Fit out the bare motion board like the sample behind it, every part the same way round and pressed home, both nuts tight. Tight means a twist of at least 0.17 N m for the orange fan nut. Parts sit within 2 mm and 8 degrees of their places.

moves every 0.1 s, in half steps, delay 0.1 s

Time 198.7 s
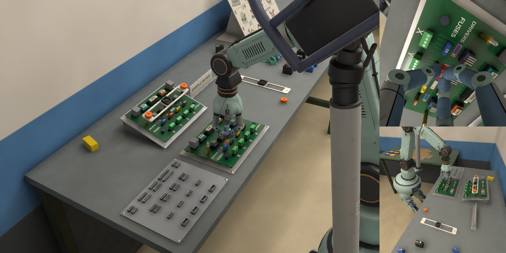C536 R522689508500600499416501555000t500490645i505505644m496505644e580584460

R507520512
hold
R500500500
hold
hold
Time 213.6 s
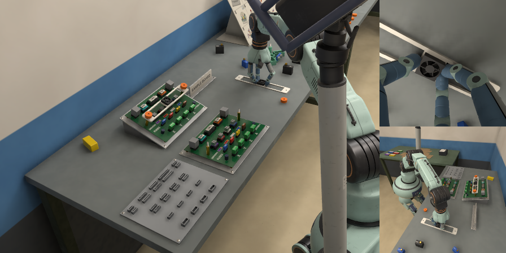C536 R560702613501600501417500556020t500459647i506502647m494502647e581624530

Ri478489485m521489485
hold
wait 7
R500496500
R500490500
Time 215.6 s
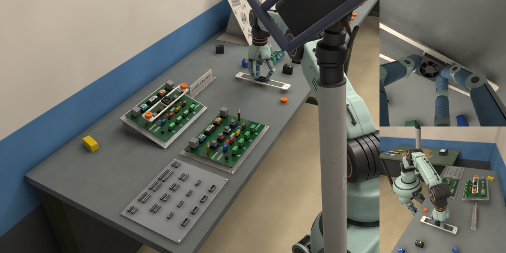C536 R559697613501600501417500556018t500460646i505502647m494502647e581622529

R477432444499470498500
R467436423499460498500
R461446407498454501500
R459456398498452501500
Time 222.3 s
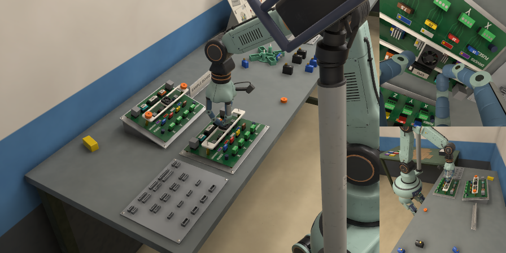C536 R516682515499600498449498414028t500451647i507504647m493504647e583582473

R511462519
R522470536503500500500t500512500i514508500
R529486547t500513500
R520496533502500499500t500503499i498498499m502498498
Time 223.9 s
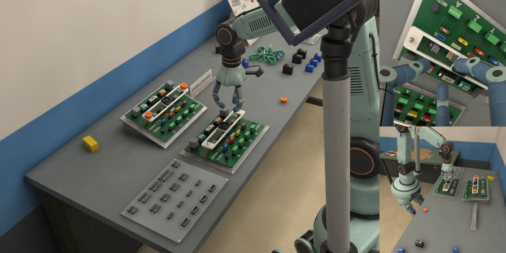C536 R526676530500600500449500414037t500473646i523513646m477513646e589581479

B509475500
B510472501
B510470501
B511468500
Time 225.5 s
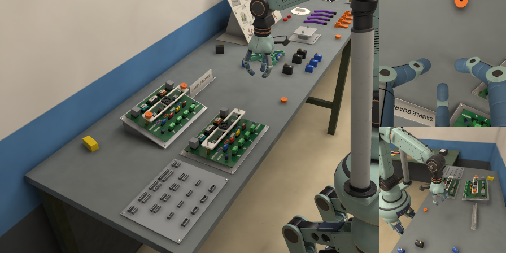C536 R558676586500600500450500414037t500473646i523513646m477513646e620581534

B512466500
B511468500
B510470501
B510471501
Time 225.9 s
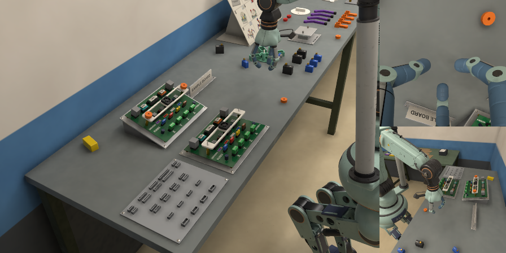C536 R565676600500600500450500414037t500473646i523513646m477513646e628581548

B509473500
B508476500
B507479500
B507482500
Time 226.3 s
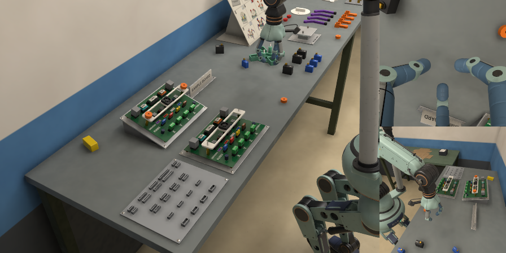C536 R571676610500600500450500414037t500473646i523513646m477513646e634581559

B506485500
B504488500
B503491500
B502494500
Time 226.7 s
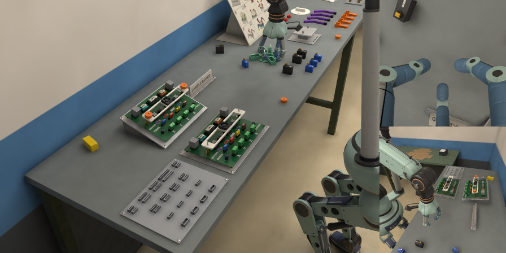C536 R575676616500600500450500414037t500473646i523513646m477513646e638581565

hold
hold
hold
R512490511500502500500
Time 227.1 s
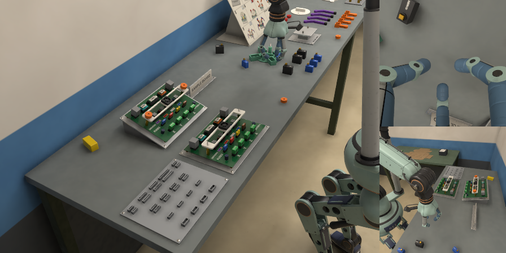C536 R575676616500600500450500414037t500473646i523513646m477513646e639581566

R526480528500504500500
R545482551500508500500
R562490568500512500500
R573496582500512500500
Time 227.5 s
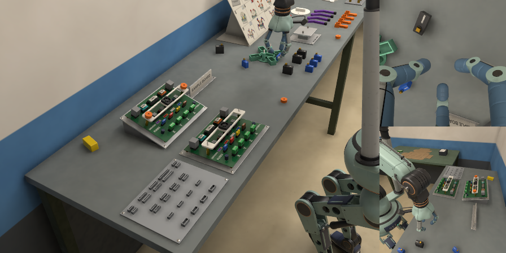C536 R582673624500600500446500416037t500473646i523513646m477513646e640581566

R580498587502512499500
R581498589502514499500
R581500589502514499500
R584502592502512499500
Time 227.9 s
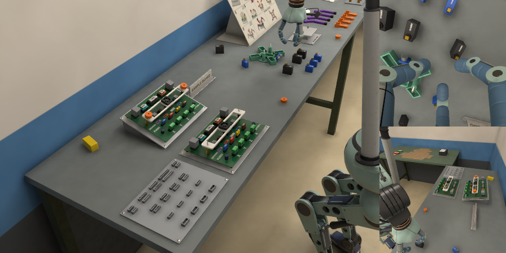C536 R600672643499600499438499422037t500473646i523513646m477513646e641582571

R581502591502512499500
R581504591502514499500
R581506589502514499500
R581508589502512499500
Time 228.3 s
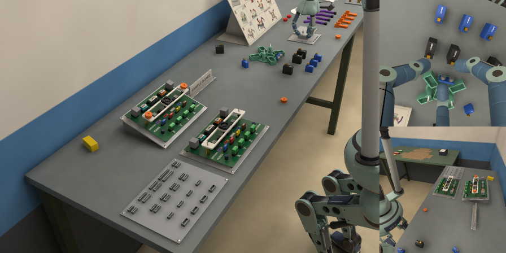C536 R618673663499600499430499429037t500473646i523513646m477513646e641586581

R580508590502512499500
R581510591502514499500
R582510590502512499500
R581512589502512499500
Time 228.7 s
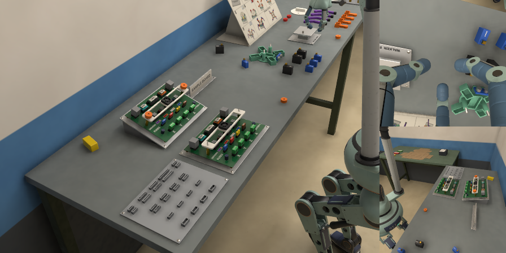C536 R636675683499600499423499436037t500473646i523513646m477513646e644593596

R581516589502514499500
R580520590502514499500
R577524587502512499500
R575532581502512499500
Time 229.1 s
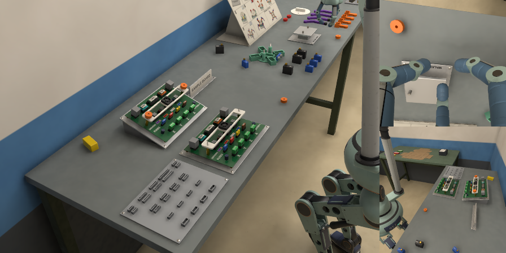C536 R654678702500600499417499444037t500473646i523513646m477513646e651606614

R566538573502512499500
R545544551503510500500
R526546531
R510526512
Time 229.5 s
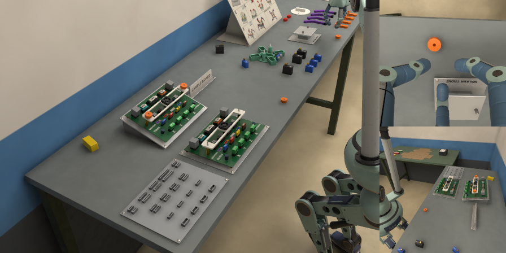C536 R666687716500600500413499450037t500473646i523513646m477513646e660626628

hold
hold
R500500500
hold
hold
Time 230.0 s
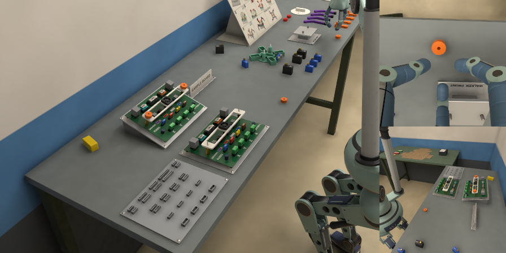C536 R667690716500600500413500450037t500473646i523513646m477513646e661628629

R501500502
hold
hold
hold
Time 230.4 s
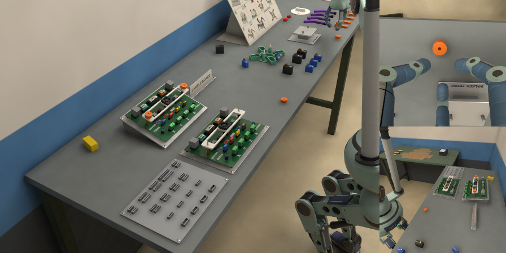C536 R667690717500600500413500450037t500473646i523513646m477513646e661628630

R502480499499492498500
R506464498499482498500
R517474496499462498500
R525494495499446498500
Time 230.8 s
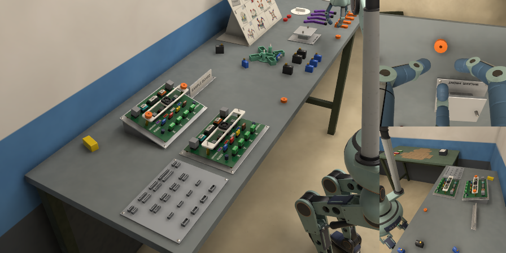C536 R668685716500600500419500442037t500473646i523513646m477513646e661629630

R520520496499456498500
R510536497499474498500
R504528499500488500500
R502510499500496500500
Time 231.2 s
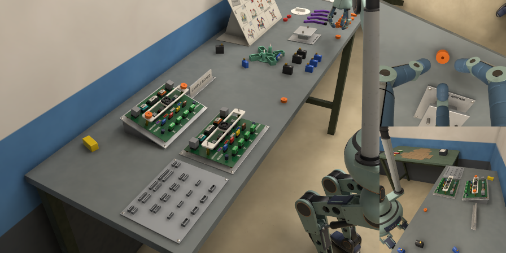C536 R672690715501600499438500421037t500473646i523513646m477513646e662628630

hold
R500500500
hold
R500504500
R500518500
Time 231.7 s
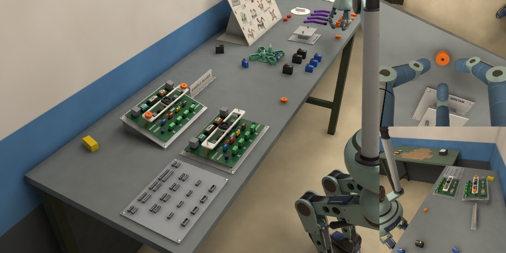C536 R672690715501600499439500421037t500473646i523513646m477513646e662628629

R500532500
R500540500502500499500
R500540500
R500534500
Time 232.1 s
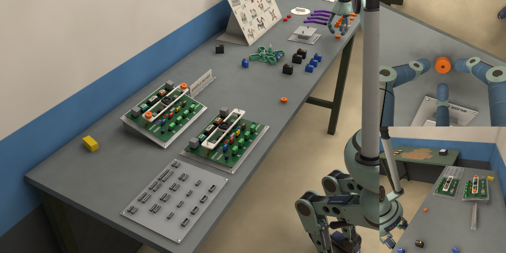C536 R672697715502600499439501421037t500473646i523513646m477513646e662628629

R500524500
R500512500
R500504500
hold
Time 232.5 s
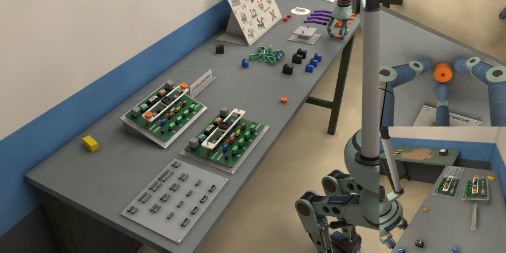C536 R672701715502600500439501421037t500473646i523513646m477513646e662628630

hold
Rt500505500i496498500m504498500
hold
Rt500505500i496498500
Rt500505500i496498500m504498500
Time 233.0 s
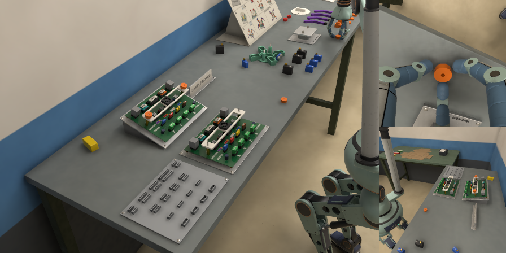C536 R672702715502600500439501421030t500477646i520512646m480511646e662628630

Rt500505500i496498500m504498500
Rt500505500i496498500
Rt500505500i496497500m504498500
Rt500501500i499499500m501499500
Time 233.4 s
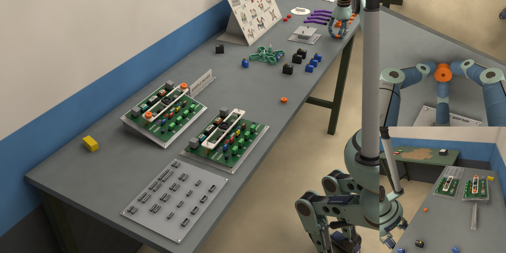C536 R672702715502600500439501421022t500482647i517510647m483510647e662628630

Rt500509495i487492493m513492493
Rt500519489i476486484m524486484
Rt500525484i469482476m531482476
R500496500t500524485m530483477
R500490500
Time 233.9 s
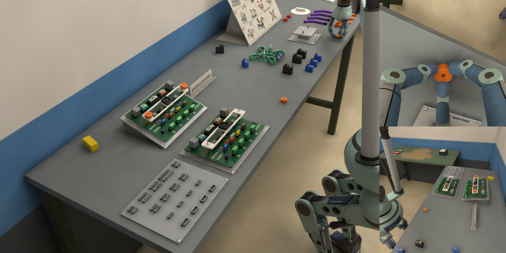C536 R672702715502600500439501421018t500484646i515509646m485509646e662628630

R500484500t500523486m529482478
R500482500
R500488500
hold
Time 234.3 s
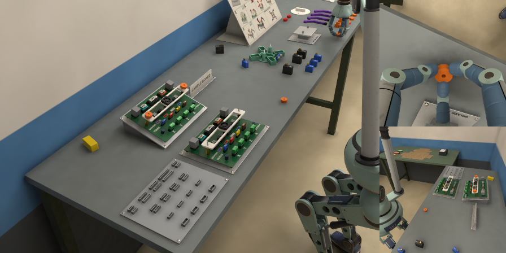C536 R672699715502600500439501421017t500485645i515509646m485509645e662628629

hold
R496476495
R490452488500498500500
R475436466500490500500
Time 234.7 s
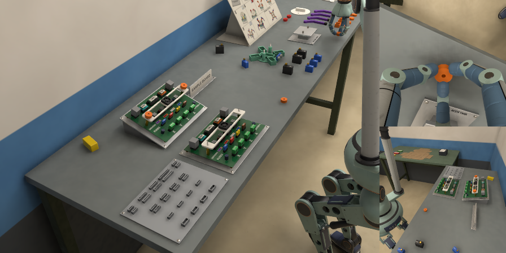C536 R672696715502600499439501421017t500485645i515509646m485509645e661627629

R460432445500482500500
R444432427500476500500
R435442416497470500500
R431452407497468500500
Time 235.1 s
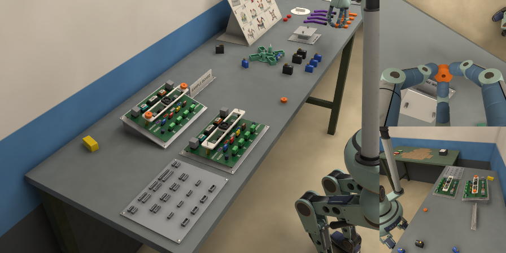C536 R664682704502600500449501414017t500485645i515509646m485509645e656610618

R428460404498470501500
R427464402498470501500
R427470402497470500500
R425474404497470500500
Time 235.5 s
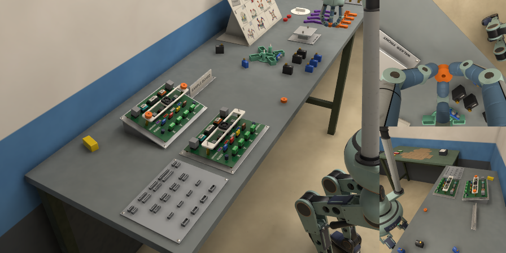C536 R648673684502600500470501404017t500485645i515509646m485509645e648593598

R426478405497470500500
R427480402498470501500
R425480401498470501500
R425482401497472500500
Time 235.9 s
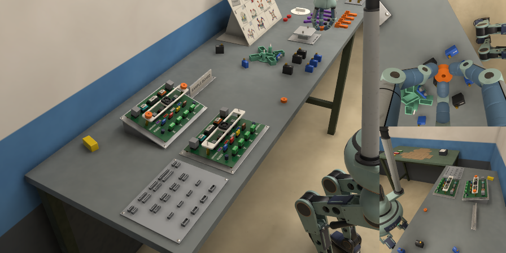C536 R632668662502600501493501400017t500485645i515509646m485509645e644584578

R424486402497472500500
R424488402497470503500t500522487
R423488400497470503500
R423488400497472500500
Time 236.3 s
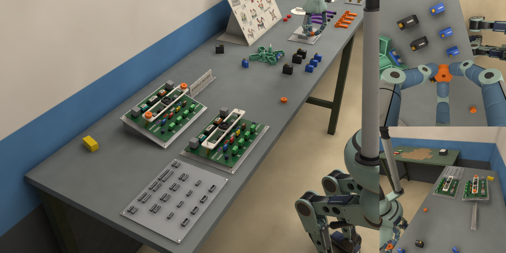C536 R616664641502600500515500401017t500485645i515509646m485509645e646579562

R424490402497472500500
R424492402498472501500
R423494400497472503500
R424494402496472501500
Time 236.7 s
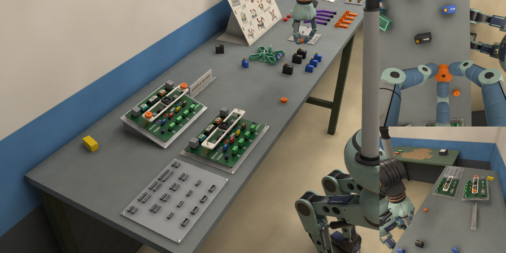C536 R601662621503600501534500406017t500485645i515509646m485509645e652577554

R424496402496472501500
R421498402498472501500
R420498400498470501500
R421498399497470503500
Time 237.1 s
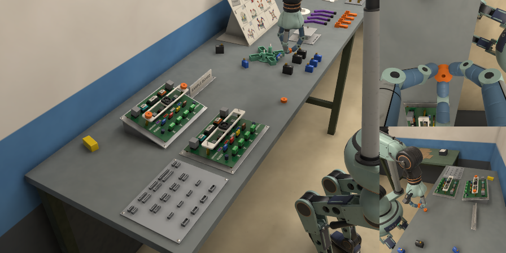C536 R583661597503600501555499417017t500485645i515509646m485509645e655577555

R423500400496472501500
R421502402497472500500
R420504400497472500500
R420504397497472503500
